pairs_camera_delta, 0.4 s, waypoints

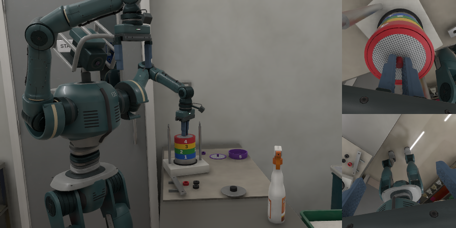R -113 -153 1013, 4 98 18, -65 16 -75, 110. L 70 98 1640, -2 98 22, -57 17 -80, 11. Base. Camera 601, -3 -98 -18

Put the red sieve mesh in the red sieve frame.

R: position x=+0 y=+0 z=+0 | L: position x=+0 y=+18 z=+3 grip=-3 | base forward=+0 left=+0 turn_left=+0.0
